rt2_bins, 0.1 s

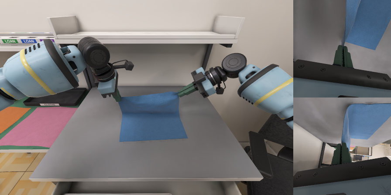R 678 -151 247, 13 76 -64, -95 -9 -30, 2. L 648 118 245, 27 -14 -95, -96 -9 -26, 2. Base. Head 0 36. Camera 244 0 541, 81 0 -59, 0 -100 0

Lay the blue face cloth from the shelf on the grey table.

0 134 128 123 128 124 128 255 134 129 123 127 126 128 255 128 128 128 128 128
